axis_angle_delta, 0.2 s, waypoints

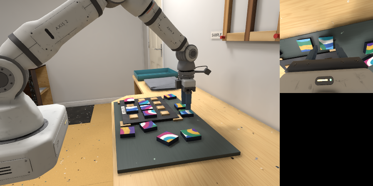R 673 146 863, 0 0 -100, -20 -98 0, 60. Base. Camera 311 -566 1156, 21 94 -28, 97 -23 -6

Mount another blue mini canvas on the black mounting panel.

position: 0.2 0.0 -1.4
base: 0.0 0.0 0.0
